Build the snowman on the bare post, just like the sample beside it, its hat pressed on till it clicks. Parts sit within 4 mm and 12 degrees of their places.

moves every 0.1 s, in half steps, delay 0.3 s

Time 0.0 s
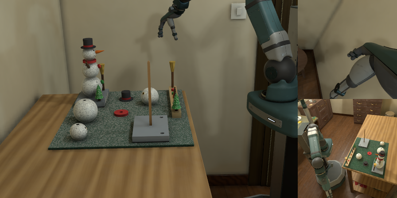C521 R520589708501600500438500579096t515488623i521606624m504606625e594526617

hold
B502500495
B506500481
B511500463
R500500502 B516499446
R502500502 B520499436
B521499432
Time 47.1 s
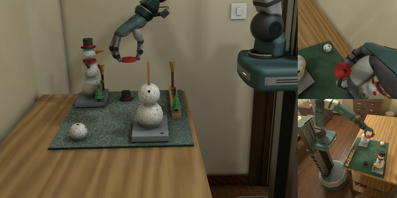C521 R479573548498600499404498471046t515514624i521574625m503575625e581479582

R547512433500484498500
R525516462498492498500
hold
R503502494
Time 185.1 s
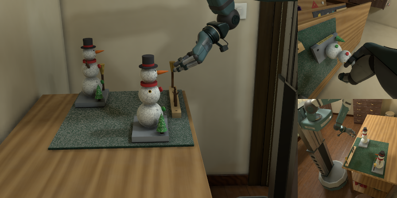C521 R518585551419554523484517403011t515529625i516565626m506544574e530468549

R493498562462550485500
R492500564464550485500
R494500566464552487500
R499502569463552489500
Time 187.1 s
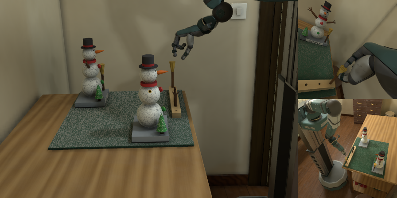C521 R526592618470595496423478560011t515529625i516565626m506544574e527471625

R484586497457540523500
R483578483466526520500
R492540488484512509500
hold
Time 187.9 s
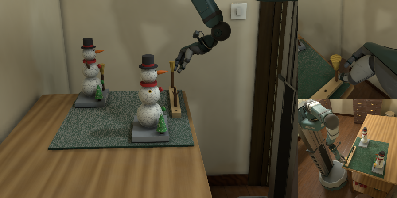C521 R525608625447582479463500593011t515529625i516565626m506544574e530489633

R476548489500492500500
R472552489500492500500
R477536490500494500500
R489518494500496500500
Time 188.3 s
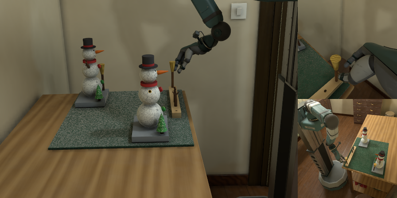C521 R524609625447582479463500593011t515529625i516565626m506544574e529490632

hold
hold
hold
Rt500506500i500494500
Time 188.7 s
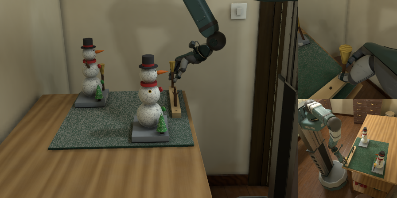C521 R520617623448582476458500591011t515529625i516565626m506544574e528497629

hold
Ri500493500
Rt500505500i501493500
Rt500505500i501493500
Rt500501499i500497499
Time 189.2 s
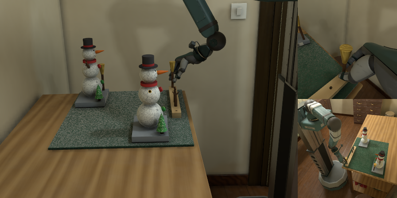C521 R520617623448582476458500591005t515533625i516561626m506544574e528497629

Rt500505498i501494497m500500499
Rt501509497i502490496m500500497
Rt501510497i501492496
Rt501511497i501491497m500500497
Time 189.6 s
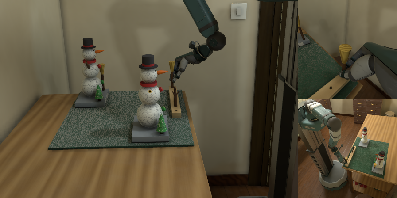C521 R520617623448582476458500591000t515535625i516557627m506544574e528497629

Rm500500497
Rm500500497
hold
R500496500i502489497m500500497
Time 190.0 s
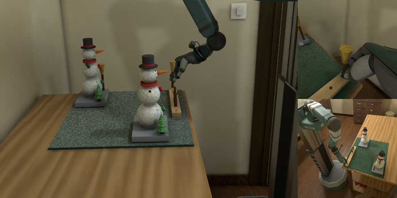C521 R520617623448582476458500591000t515536624i516556626m506544571e528497629

R500488500
R500484500
R500486500m500500497
R500484502
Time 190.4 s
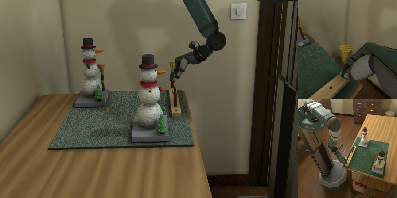C521 R520617623448582476458500591000t515536624i516556626m506544568e528497629

R500480500
R494474477500492500500m500501498
R485470436500478500500
R478472400500468500500
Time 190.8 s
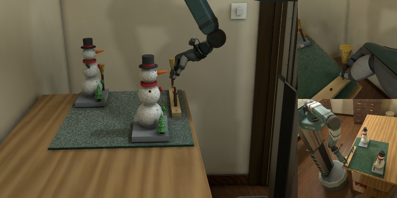C521 R520614623448582476458500591000t515536624i516556627m506544565e528493629

R474474379500460500500
R471474373500458500500
R469472372500456500500
R469476370498458500500
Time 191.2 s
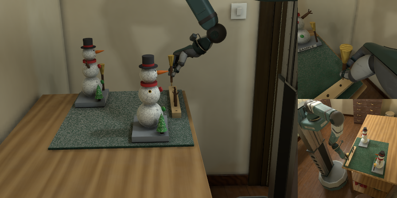C521 R518609612452582470447500585000t515536624i516556627m506545563e523489619

R469484368498458500500
R470494366498460502500
R470502364500460502500
R472506365500462500500
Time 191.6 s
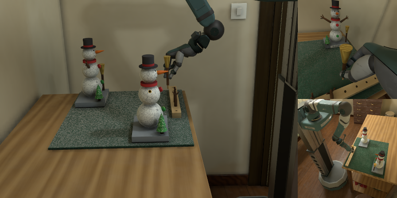C521 R512603586463582457424500566000t515536624i516556627m506545563e518482595

R472506365498464500500
R478516386498472500500t502509497
R486532422500482500500
R493536460500490500500
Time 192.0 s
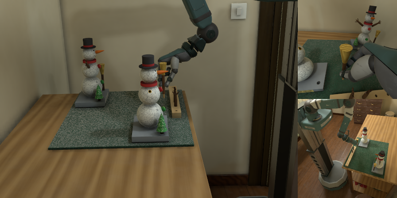C521 R507603559476582449409500542000t515536624i516556627m506545563e520478571

R497520485
hold
hold
R500508502
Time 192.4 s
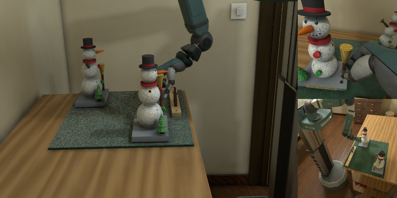C521 R504608542484582445404500528000t516536624i516556626m506545563e523481559

R500516502502498502500
R500518502
R500514500502498502500
R500512500
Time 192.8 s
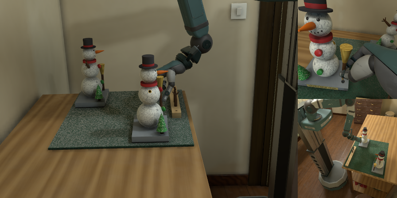C521 R504610542484582445404500528000t516536624i516556626m506545563e523482558

R500512500
hold
hold
hold
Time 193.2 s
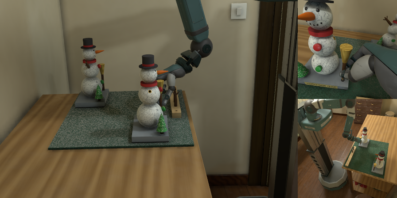C521 R504613542483582446404498527000t516536624i516556626m506545563e523486558

hold
R500506502
R502512502500500502500
R502516500
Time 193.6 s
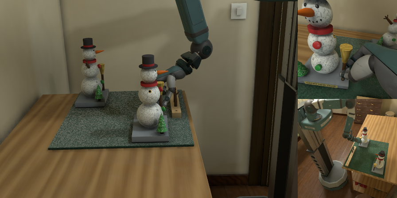C521 R504614542483582446404498527000t516536624i516556626m506545563e523487558

R502516500497500504500
R500510500
hold
hold
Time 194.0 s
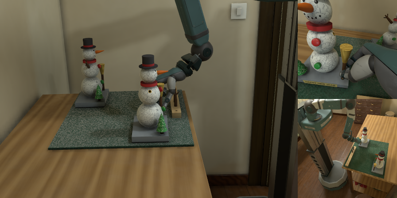C521 R504616542483582446404497527000t516536624i516556626m506545563e523489558

hold
Rt501504499i501495498
Rt499500500i500499500
Rt500498500i500502500
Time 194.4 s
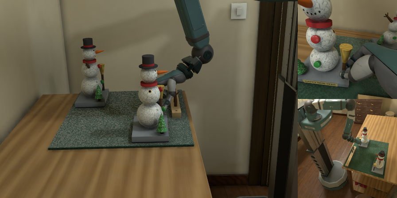C521 R504617542481581445404496527000t516536624i516556626m506545563e523491558

Rt500496500i499504500
Rt500492499i499511499m500500502
Rt500493500i499508499m500497504
Rt500499500i500504499m500500505
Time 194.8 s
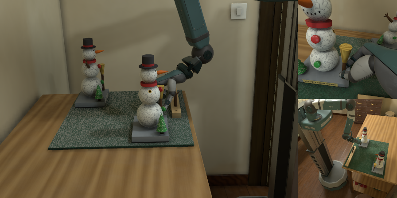C521 R504617542481582445404496527002t515534625i516557627m506545563e523491558

Ri500499499m500498505
Rm500500507
hold
Rm500501504
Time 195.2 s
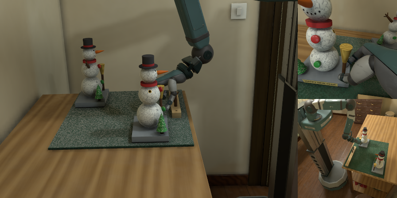C521 R504617542481582445404496527011t515528624i516565626m506544567e523491558

hold
hold
hold
Rm500500501
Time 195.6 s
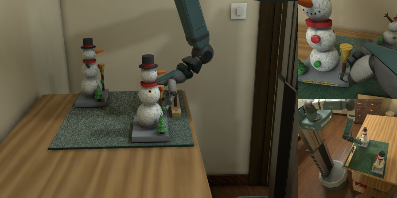C521 R504617542481582445404496527009t516530624i516564625m506543573e523491558

hold
hold
hold
hold
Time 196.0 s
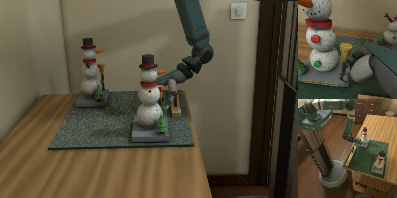C521 R504617542481582445404496527009t516530624i516564625m507544574e523491558

R504474511500502500500t499498500i499502500
R508452522504502501500
R516450525515492505500t500498500
R522466522531478510500
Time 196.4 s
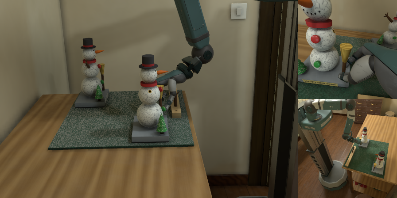C521 R504617542481582445404496527009t516530624i516564625m507543574e523491558

R525480519541468512500
R525488517545462512500
R526492515544462514500
R525492517544460514500
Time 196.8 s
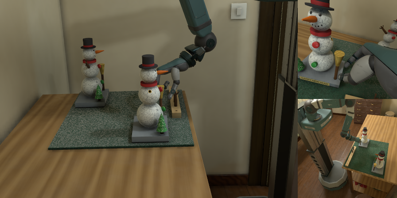C521 R508608547482588456402489517012t515528624i515565625m507544575e522483561

R525492517544460514500
R527494517544460514500
R527498517544460514500
R527500519544460514500
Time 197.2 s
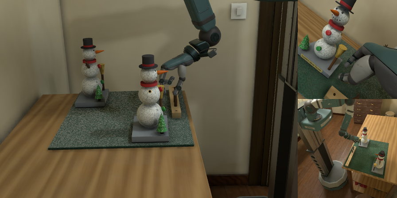C521 R513607552482596480404478485012t515528624i515565625m507544575e522479561

R525504519544460514500
R525508519544460514500
R523512519544460514500
R521514518544460514500
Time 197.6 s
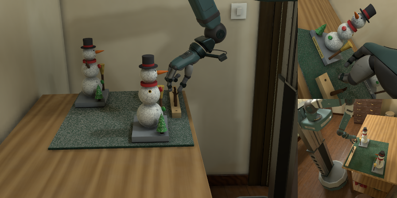C521 R518606557473596504415479452012t515528624i515565625m507544575e523479561

R521516518543460512500
R519514518541462512500
R512510510527476509500
R503504505
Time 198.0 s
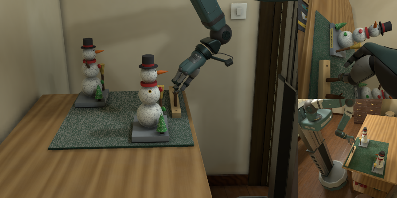C521 R522608561460588524435490425012t515528624i515565625m507544575e523483560

hold
hold
R488524508498506498500
R477548516498510498500
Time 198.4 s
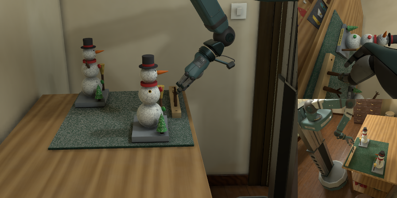C521 R523610563451582531447500415012t515528624i515565625m507544575e523486559

R474552518498510498500
R481536513498508498500
R491518506
R497506504
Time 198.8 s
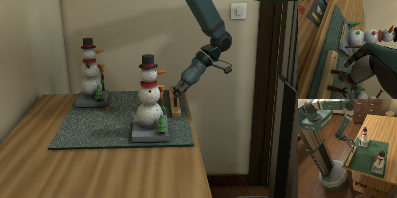C521 R521616566454583532443500418012t515528624i515565625m507544575e522490561

hold
hold
Rt500506500i501496500
hold
hold
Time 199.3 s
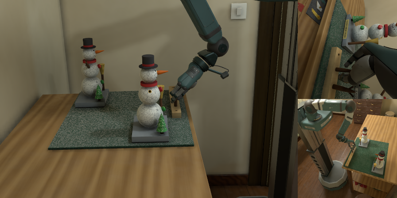C521 R519620567455583533441500420012t515528624i515565625m507544575e521493564

Rt500505500i500496500
Rt500504500
Rt500505500i500496500
Rt499500500i500498500
